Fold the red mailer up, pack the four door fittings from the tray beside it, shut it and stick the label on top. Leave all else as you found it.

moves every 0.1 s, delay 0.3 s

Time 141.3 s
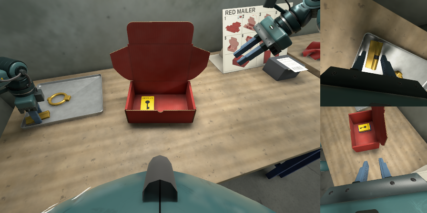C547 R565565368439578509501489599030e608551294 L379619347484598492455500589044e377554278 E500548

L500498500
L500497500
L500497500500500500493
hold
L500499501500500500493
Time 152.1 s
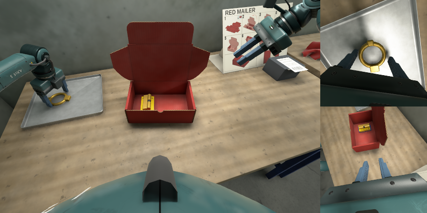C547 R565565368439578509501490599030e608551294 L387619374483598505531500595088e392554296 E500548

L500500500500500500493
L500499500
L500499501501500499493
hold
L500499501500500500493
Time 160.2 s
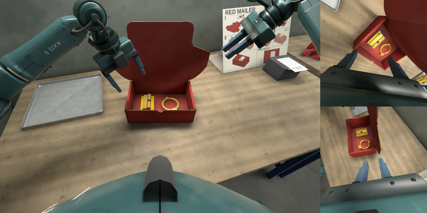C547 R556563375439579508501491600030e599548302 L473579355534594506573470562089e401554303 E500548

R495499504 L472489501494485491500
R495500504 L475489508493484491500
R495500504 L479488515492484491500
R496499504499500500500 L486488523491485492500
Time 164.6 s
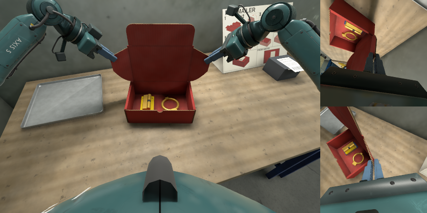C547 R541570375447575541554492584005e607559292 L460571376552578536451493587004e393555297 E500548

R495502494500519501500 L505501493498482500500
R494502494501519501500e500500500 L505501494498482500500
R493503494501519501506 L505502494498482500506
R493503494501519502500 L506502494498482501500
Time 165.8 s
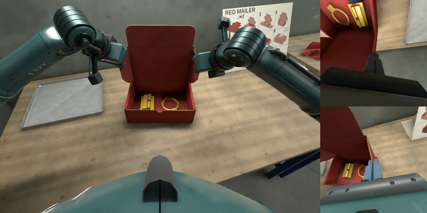C547 R532572365488567573598498518002e600565295 L469572366515578561404498527003e399557301 E500548

R495509492509511502500 L508506493504485497500e511504505
R497513489513505501500 L506508490506488498500e503500502
R499515488515502500500 L504512488509493498500e495498498
R500515488515501500500 L502514487511497499500e490498495
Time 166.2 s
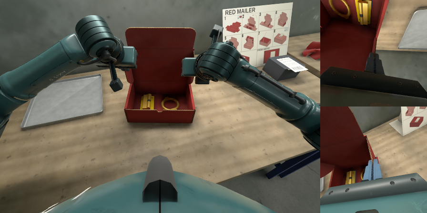C547 R529573363505559580600501493002e592570297 L472573364501575566400500502002e406559304 E500548

R500515490514500500500 L501514488510500499500
R500515491513500500500e507510486 L501513490508501499500
R501515492512500499500 L501513491507502500500e493506493
R501514493511499499500 L500512492507502501500e490489498
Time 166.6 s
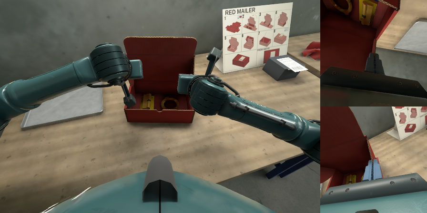C547 R528577358507538592600503491002e596577291 L473578359496564577400503493002e403559302 E500548

R501510496507499499500 L500508495e493483502
hold
hold
hold
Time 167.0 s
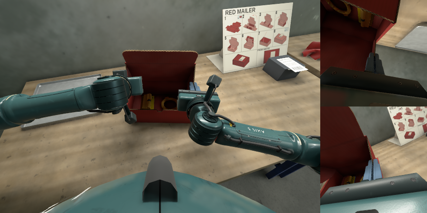C547 R528582354506519598600504493002e598580286 L473583355498554584400504495002e399557301 E500548

L501501501499500500540
L501501501500500500540
L500501500500500500540
L500500500499500500540
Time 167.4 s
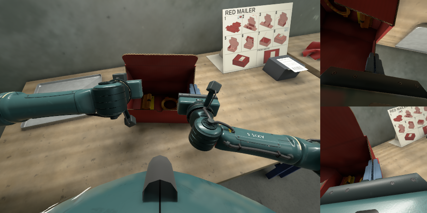C547 R528582354506518598600504493002e598580286 L473583355498554584400504495004e399557301 E500548

L500500500499500500540
L500500501500500500535
hold
hold
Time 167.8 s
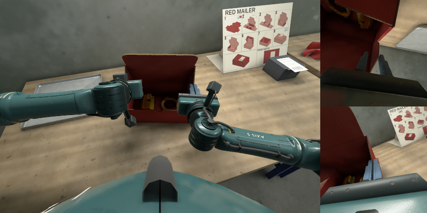C547 R528582354506518598600504493002e598580286 L473583355498555584400504495040e399557301 E500548

hold
hold
L500496494
L501489482e499493502
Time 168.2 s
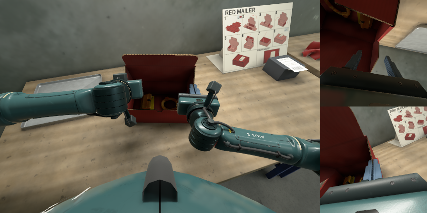C547 R528582354506518598600504493002e598580286 L473583355498555584400504495066e399557301 E500548

L496483478498502501500e493480501
L487481482494505504500e482472495
L478483490490507507500
L474486497487509509500
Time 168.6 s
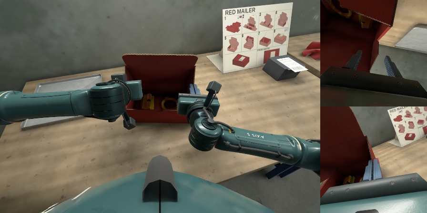C547 R528582354506518598600504493002e598580286 L473579349499555583400503496066e398553301 E500548

L473487501486510509500
L473486502487510509500
L476485503488510509500
L482484505490511510500
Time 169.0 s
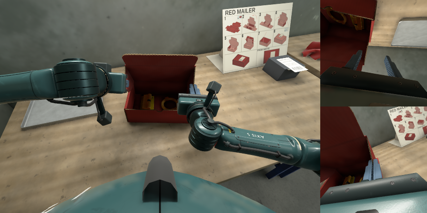C547 R528582354506518598600504493002e598580286 L462573347501569573401492509066e388543295 E500548

L490483506492513511500
L498481508495514511500
L503480509496514511500
L506479510497515511500
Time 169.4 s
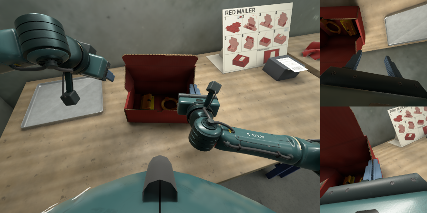C547 R528582354506518598600504493002e598580286 L454565349502579562406480528066e383536291 E500548

L506479510498515511500
L506479510498515510500
L508480510497515510500
L510482510498515511500
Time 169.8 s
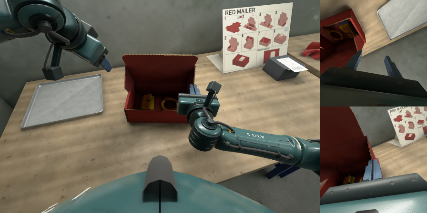C547 R528582354506518598600504493002e598580286 L456557353502582558419468548066e387531295 E500548

L513484509498515511500
L517487509498515510500
L523490508498516510500e521485513
L528494507499516510500
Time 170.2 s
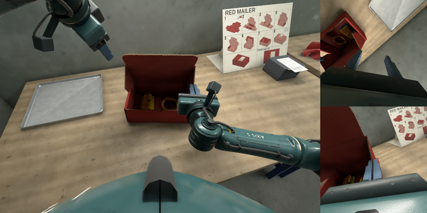C547 R528582354506518598600504493002e598580286 L460549357502584555437458566066e393525299 E500548

L531496507499515509500
L533497507499515509500
L534497507500516509500
L534498507500516509500
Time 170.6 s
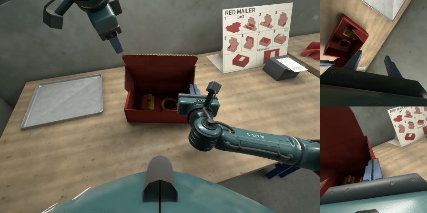C547 R528582354506518598600504493002e598580286 L472546360502585552461453579066e403520305 E500548

L534498507499516510500
L534498506499516510500
L528503501499513508500
L516511493500507504500
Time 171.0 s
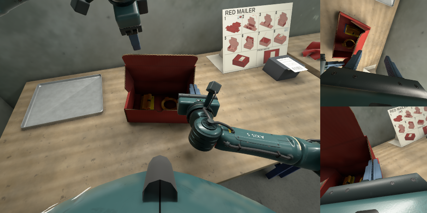C547 R528582354506518598600504493002e598580286 L486544363502586551488450586066e417517311 E500548

L506517487500503501500
L501519485
L500520485
L500523487
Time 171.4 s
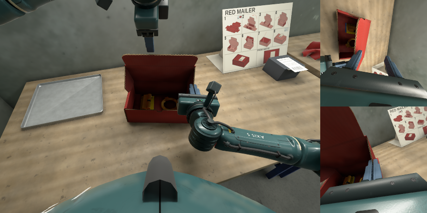C547 R528582354506518598600504493002e598580286 L494548360502587550503450586066e422517312 E500548

L500526490
L500527493
L500522496500500500500
L500512499
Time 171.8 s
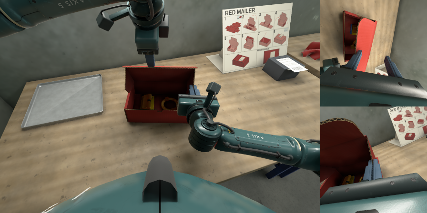C547 R528583354506518598600503493002e598580286 L494556354502587550503450587066e420520313 E500548

hold
L499503501
hold
R500501501499500501540
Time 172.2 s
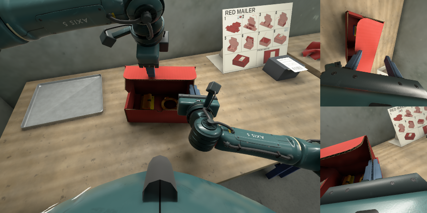C547 R528583354506518598600503493002e598580286 L494561353502587550503450586065e419523313 E500548

R500501501499500501540
R500501501499500500540
hold
R500500500500500500500
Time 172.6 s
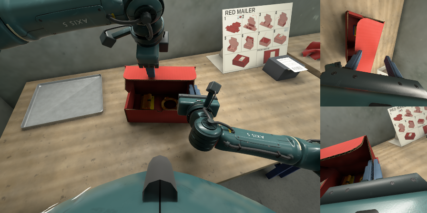C547 R528583354506519598600504493013e598580286 L494561353502587550503450587066e419523313 E500548

hold
hold
hold
R500500497497497501500
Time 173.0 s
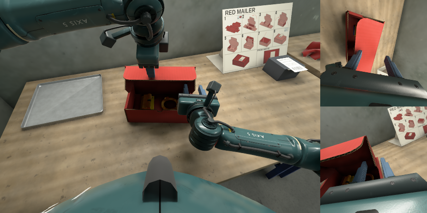C547 R528583354506519598600504493044e598580286 L494561353502587550503450587066e419523313 E500548

R500499492491493502500
R500498489487489503500
R499497487485488503500
R500497488486487502500
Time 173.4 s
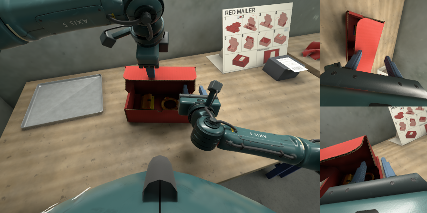C547 R528583353501525597600505498044e601578285 L494561353502587550503450587066e419523313 E500548

R503498491487486500500
R507499495488485498500
R509500498489484497500
R511501500490484496500
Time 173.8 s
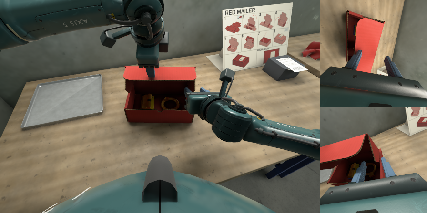C547 R529582348482544588598509515044e610570281 L494561353502587550503450587066e419523313 E500548

R513501501491484495500
R513501501491483495500
R513501501491483495500
R511502501492483495500
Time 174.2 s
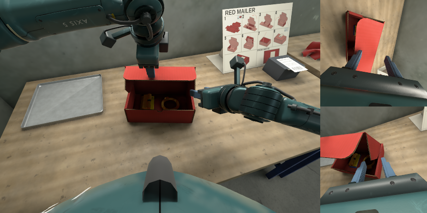C547 R533582347466558574593507537044e620558276 L494561353502587550503450587066e419523313 E500548

R508503502494483496500
R503505503496482496500
R499507504498481497500
R496508505499480497500
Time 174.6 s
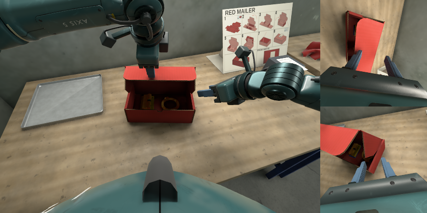C547 R538582348454568557581506558044e624550272 L494561353502587550503450587066e419523313 E500548

R496509506500481497500
R495510506500481497500e493501512
R495510505501481497500
R496509506501480497500
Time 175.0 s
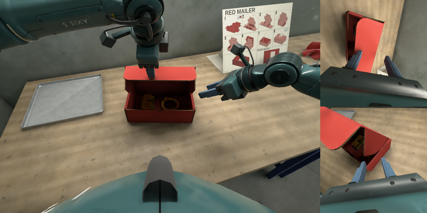C547 R537585350443571541562504578044e623550275 L494561353502587550503450587066e419523313 E500548

R496510505500480497500
R496510505500481497500
R497510505501481497500
R497510506501481497500
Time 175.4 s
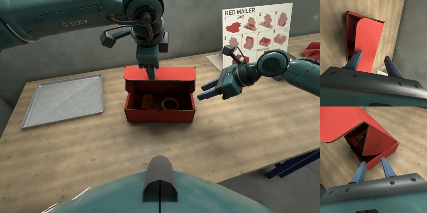C547 R535589352436573524537502593044e618552282 L494562353502587550503450587066e419523313 E500548

R496511506501482497500
R496513505500486498500
R497514502500493499500
R497515500
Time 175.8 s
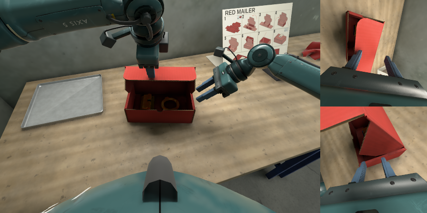C547 R534594355435576506510500599044e612555289 L494562353502587550503450587066e419523313 E500548

R497514500
R498511501500500500500
hold
R499508501500500499500
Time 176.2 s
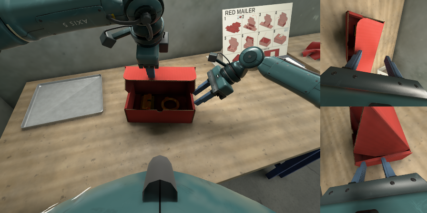C547 R532599355436576502503500600044e609558291 L494562353502587550503450587066e419523313 E500548

hold
hold
L501510503
L502517503
L504521503
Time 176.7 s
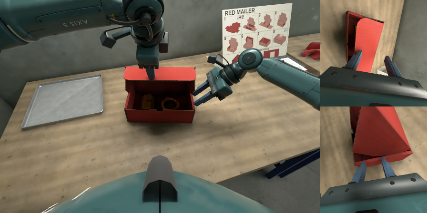C547 R532599355435576502503500600044e609558291 L494562353502587550503450587066e419523313 E500548

L506520502
L509520501
L511518500
L512518499
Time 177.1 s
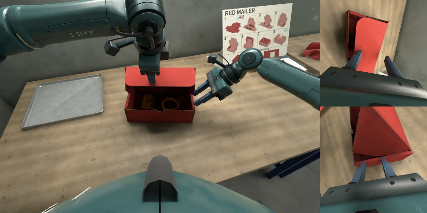C547 R532599355435576502503500600044e609558291 L495568353502587550504450587066e420525314 E500548

L511518499
L509519500
L507520502
L505521503
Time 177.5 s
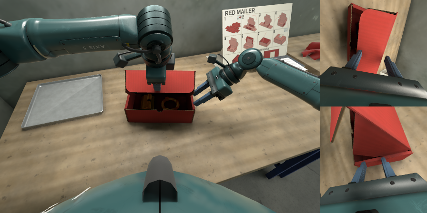C547 R532599355435576502503500600044e609558291 L499575352502587550504450587066e424530315 E500548

L504521503
L503522505
L502521506
L500520506
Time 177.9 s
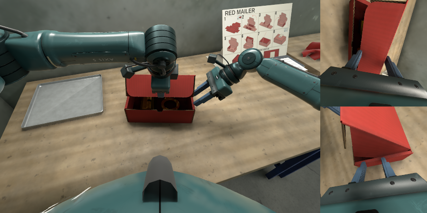C547 R532599355435576502503500600044e609558291 L501583352502587550504450586066e426534316 E500548

L499520506
L499521503
L499520498
L499514498
